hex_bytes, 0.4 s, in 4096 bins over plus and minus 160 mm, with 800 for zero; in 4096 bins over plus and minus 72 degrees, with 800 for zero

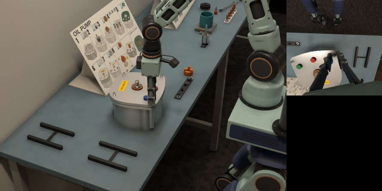R 21 946 1288, 0 100 1, -14 1 -99, 21. Base. Camera 1101, -1 59 81, 100 1 0

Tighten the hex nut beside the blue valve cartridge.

7FE7FE805800801832F51800800800
